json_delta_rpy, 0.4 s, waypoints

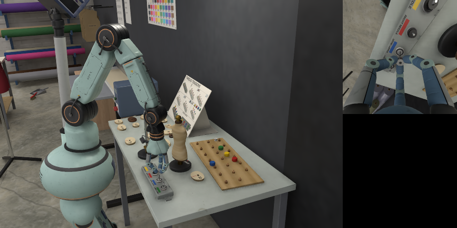R 266 -246 82, 0 0 -100, 100 -1 0, 12, tips 0 -14 146, 13 8 146, -11 7 146. Base. Camera -75 -1384 782, 32 88 -35, 93 -35 -5

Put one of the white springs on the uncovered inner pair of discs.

{"arm": {"position": {"x": -2.1, "y": 1.2, "z": -8.5}, "rotation": {"roll": 0.1, "pitch": 0.2, "yaw": 0.2}, "grip": 0.00, "thumb": {"thumb_x": 0.0, "thumb_y": 11.8, "thumb_z": -6.1}, "index": {"index_x": -15.9, "index_y": -8.8, "index_z": -9.4}, "middle": {"middle_x": 15.1, "middle_y": -9.3, "middle_z": -9.6}}, "base": {"forward": 0.1, "left": 0.0, "turn_left": 0.0}}
